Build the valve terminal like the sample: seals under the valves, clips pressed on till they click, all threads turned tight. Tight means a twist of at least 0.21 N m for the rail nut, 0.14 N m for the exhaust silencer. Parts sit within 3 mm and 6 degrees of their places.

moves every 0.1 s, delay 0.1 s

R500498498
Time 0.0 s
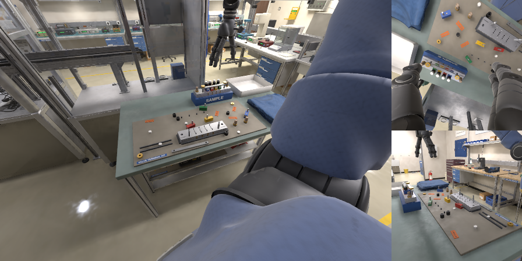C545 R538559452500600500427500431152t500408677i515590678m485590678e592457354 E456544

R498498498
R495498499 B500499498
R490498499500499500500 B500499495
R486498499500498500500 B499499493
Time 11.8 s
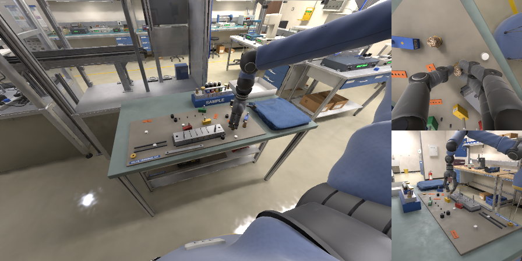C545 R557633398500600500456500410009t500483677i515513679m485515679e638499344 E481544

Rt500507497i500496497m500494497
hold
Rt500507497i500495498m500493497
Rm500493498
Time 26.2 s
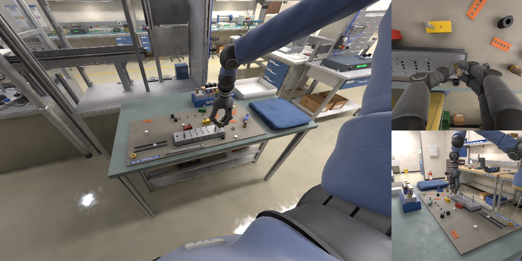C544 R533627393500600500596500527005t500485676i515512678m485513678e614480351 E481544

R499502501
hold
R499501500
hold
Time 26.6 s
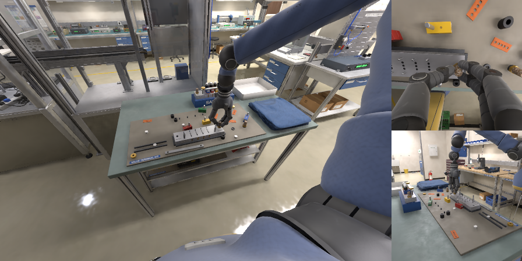C544 R533627393500600499596500527005t500485676i515512678m485513678e613480351 E481544

hold
hold
R498502499
hold
R498501499
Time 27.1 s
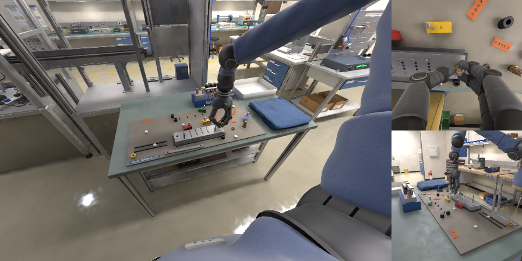C544 R533627393500600499596500527005t500485676i515512678m485513678e613480351 E481544

R498501498
hold
R499501497
hold
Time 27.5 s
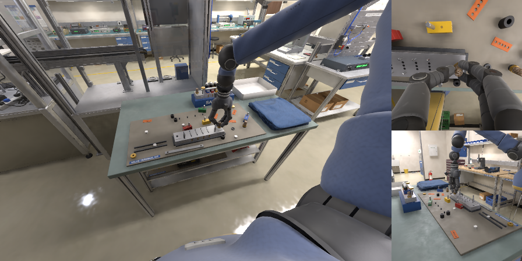C545 R533627393501600500596500526005t500485676i515512678m485513678e612480351 E481544

hold
R500501498
R501501499
hold
hold
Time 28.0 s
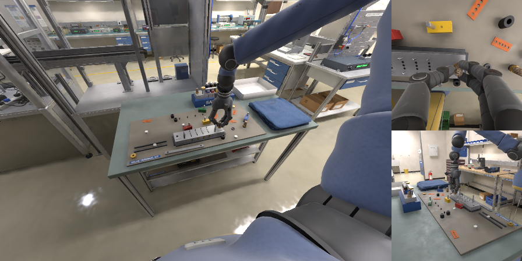C545 R533627393500600500596500527005t500485676i515512678m485513678e613480351 E481544

R500498499
R500495499
R500493499t500507497i500495498m500494498
R500491499t500506498i500496498m500495498
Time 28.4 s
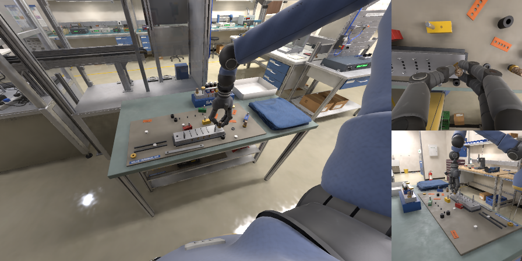C545 R533626393500600500596500527005t500485676i515512678m485513678e613479350 E481544

R499493498
hold
hold
hold
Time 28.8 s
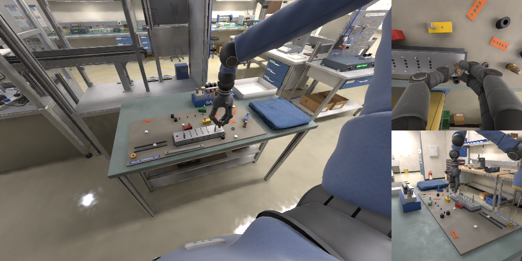C545 R533624392500600500596500527006t500485676i515512678m485514678e614478349 E481544

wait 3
R499501499
R499504499
R500506499
R500505499
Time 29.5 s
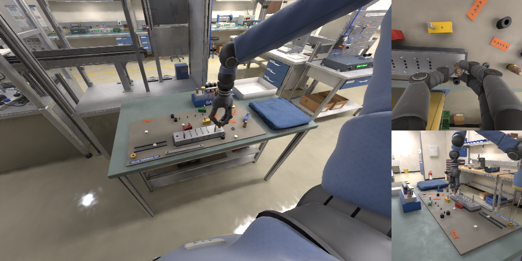C545 R533626392500600500596500527006t500485676i515512678m485514678e613479350 E481544

hold
R500500499
Ri500497499
Rt500508497i500496499m500495498
Rt500509496i500495498m500493498
R500500499501505500500t500510496i500494498
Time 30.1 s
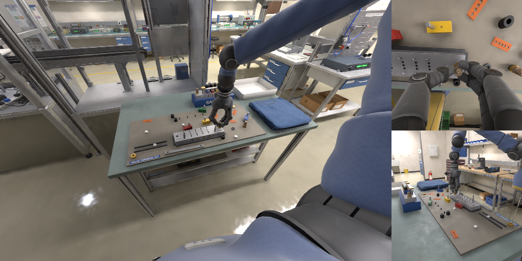C545 R533627393500600500596500527005t500485676i515512677m485513678e613480350 E481544

R500500499501511500500
R500500499500521500500
R500500500500531500500e507512504
R500500500500538500500
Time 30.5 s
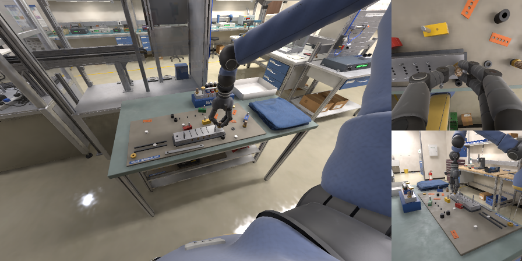C545 R533627393500600500599500511005t500485676i515512677m485513678e614480350 E481544

R500500500500542500500
R500500500500544500500
R500500500500544500500e508513504
R500500500500544500500
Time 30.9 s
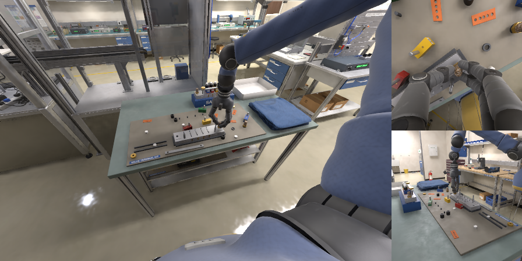C545 R533627393500600500589500454005t500485676i515512678m485513678e616484351 E481544

R501500499500544500500
R501500499500541500500
R500500499500536500500e506511503
R500500499500527499500
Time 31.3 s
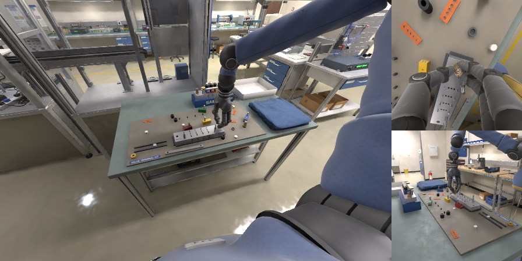C545 R533627394500600500545500411005t500485676i515512678m485513678e619487352 E481544

R500500499500517499500
R500500499501508500500
hold
hold
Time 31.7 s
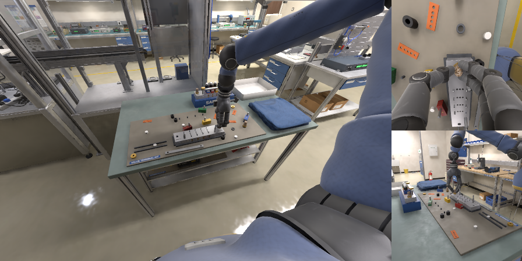C545 R534627394500600500519500402005t500485676i515512678m485513678e620489352 E481544

Rt500507497i500496499m500494498
Rt500502499i500499499m500498499
Rt500499500i500501500m500501500
Rt500498500i500502500m500502500
Rt500497500i500503500m500503500
Rt500496500i500504500m500504500
R499499498i500505500m500504500
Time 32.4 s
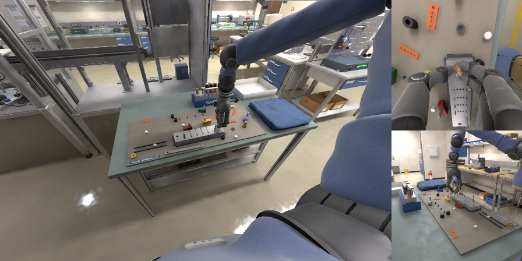C545 R534627394500600500518500402009t500483676i515513677m485515678e620489352 E481544

Rt500499500m500504500
hold
Rt500499500i500502500
hold
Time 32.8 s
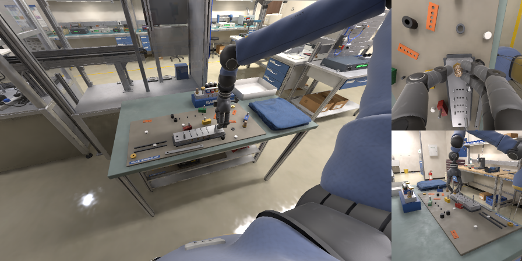C545 R534628393500600500518500402016t500480676i515518677m485520678e620489352 E481544

hold
R499497499m500499500
R499492500
R499487501
R499486501
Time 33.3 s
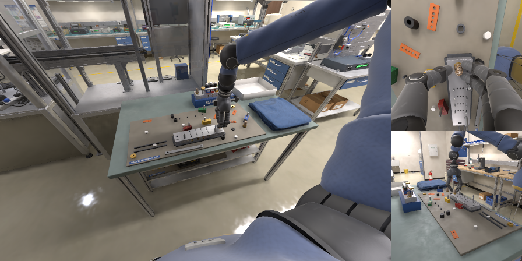C545 R534626394500600500518500402018t500479676i515519678m485519678e620488352 E481544

R499488499500499500500
R499490499500493500500
R499492499500485499500e500499499
R498495498500471499500
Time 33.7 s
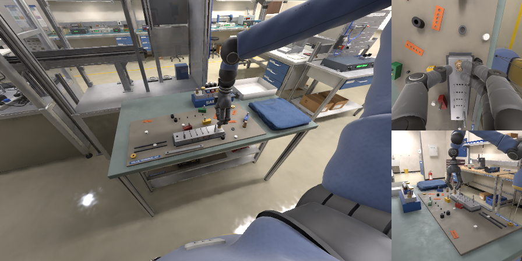C545 R533621394500600500525500403018t500479676i515519678m485519678e620486350 E481544

R497498497500459500500
R497498497500453500500
R497498497500451500500e495494500
R498498497500451500500
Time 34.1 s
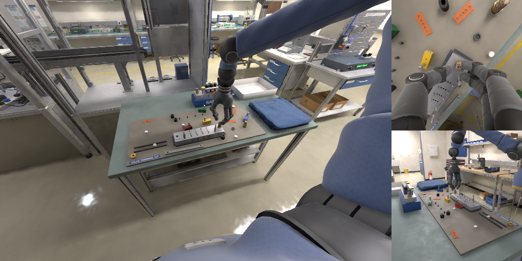C545 R533621394500600500575500434018t500479676i515519678m485519678e618482349 E481544

R499499497500450500500
R499499496500450500500e496494498
R499498496500451500500e497496498
R500498497500451500500
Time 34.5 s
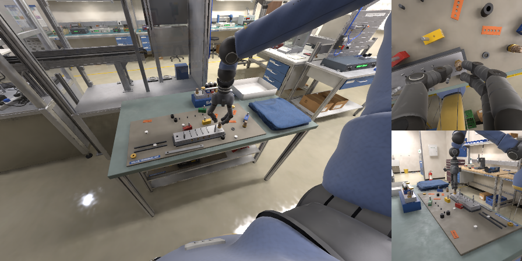C545 R532621392500600500600500502018t500479676i515519678m485519678e615479348 E481544

R501498497500451500500
R500499496500451500500
R500499496500451501500e498495498
R501498497500452501500e500497498
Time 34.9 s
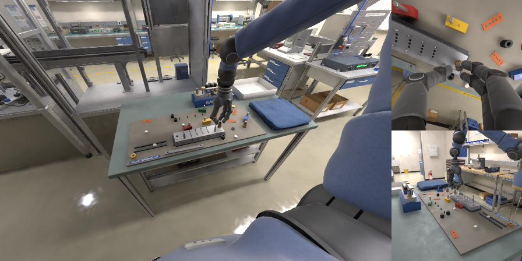C545 R533621392500600500574500567018t500479676i515519678m485519678e612474347 E481544

R502501498500462500500e504505501
R501504498500475500500e509516506
R500506498500487500500e510517507
R500505499e504511506
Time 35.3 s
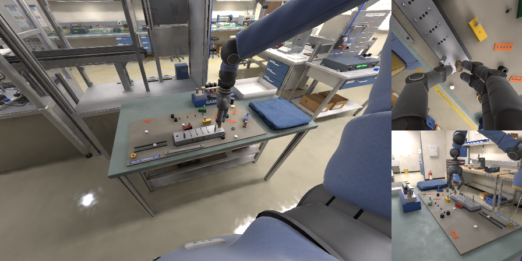C545 R533622391500600500533500594018t500479676i515519678m485519678e614476347 E481544

R499503498
hold
hold
R500499499
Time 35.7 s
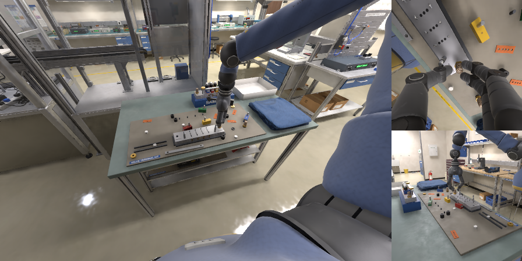C545 R533624391500600500532500595018t500479676i515519678m485519678e614478348 E481544

hold
hold
Rt500504500i500496500m500496500
R499498499
Rt500504500m500496500
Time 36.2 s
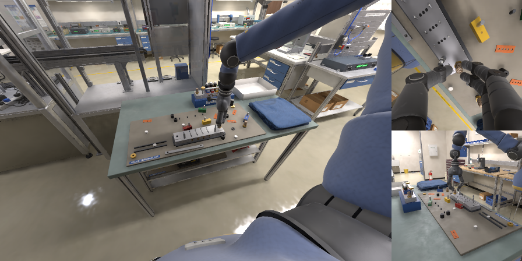C545 R533624391500600500532500595016t500480676i515519678m485519678e614478348 E481544

Rt500504500i500496500m500495500
R500498499t500504500i500496500m500501500
Rt500504501m500501500
Rt500501500i500496500
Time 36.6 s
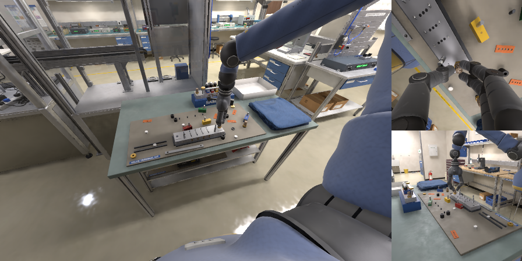C545 R533624391500600500532500595007t500485676i515514678m485516678e614478348 E481544

Rt500499500i500495500
Ri500495500
Ri500494500
Rt500503499i500497499m500497499
Rt500508497i500495497m500494498
Rt500511496i500492496m500492497
Rt500509497m500494498
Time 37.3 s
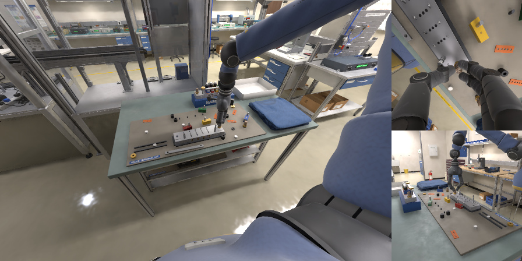C545 R533624391500600500532500595005t500486676i515512679m485515678e614478348 E481544

Rt500506498i500494498m500496499
hold
R499498498500503500500
R499498499500509500500
R499499499500519500500
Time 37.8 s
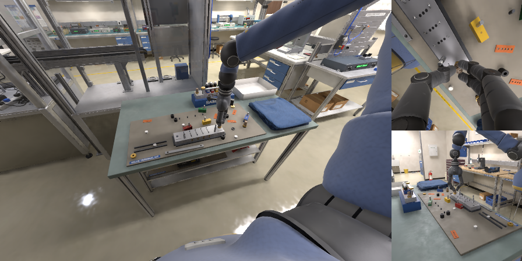C545 R533624391500600500534500594003t500487676i515512679m485514678e615478348 E481544

R498499499500532500500
R498498500500541500500t500507497i500493497m500495498e509517506
R498498500500546500500t500508497m500494498e512521507
R498499501500548500500t500508496i500492496
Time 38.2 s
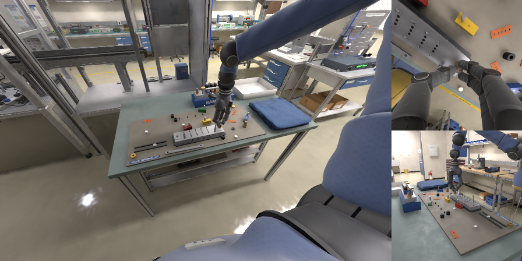C545 R533624392500600500569500572003t500488676i515511679m485514678e616481349 E481544

R498499501500549499500t500509496m500493497e505512505
R498498501500549499500i500492497
R499498501500549499500
R499498501501550500500e507512504
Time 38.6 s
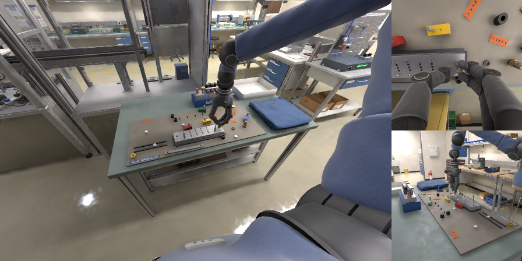C545 R532623392500600500600500509002t500488676i515511678m485514677e619486351 E481544

R500498501501551500500
R501498501500551500500
R501498501500551500500e506512503
R501498500500551500500
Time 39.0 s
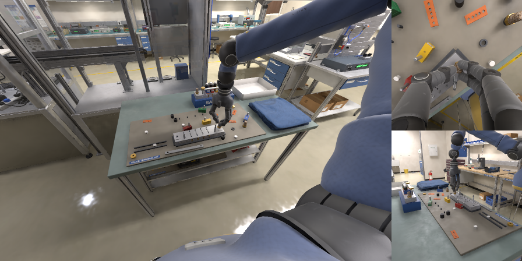C545 R533624393500600500580500440002t500488676i515511678m485514677e621489352 E481544

R501498500500551500500
R502498500500551500500e505512502
R502498499500550499500
R502498499500550499500
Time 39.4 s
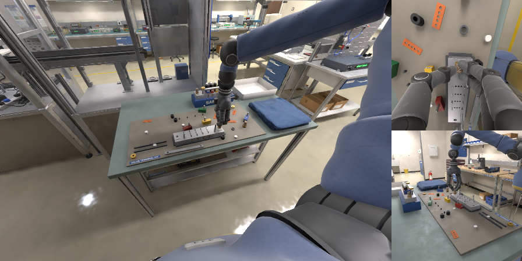C545 R533624394500600500518500402002t500488676i515511678m485514678e624493352 E481544

R501498499500549500500e507511501
R501498498500549500500
R501498497500549500500
R501498497500549499500e505510502
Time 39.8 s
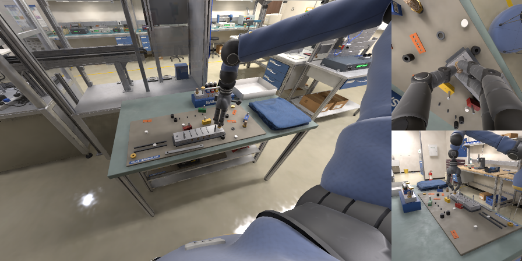C545 R535624394500600500448500415001t500489676i515511678m485514678e626496352 E481544

R501498497500549499500
R500498497500549500500
R500498497500548500500e506509500
R500498497500548500500
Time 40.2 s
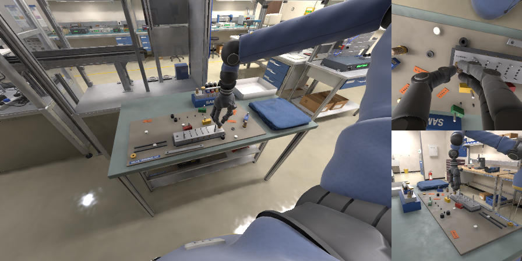C545 R535624393500600500405500470001t500488676i515511678m485514677e628499352 E481544

R499498497500549500500e505509501
R499498497500549500500
R499498497500549500500e504509501
R498498497500548500500
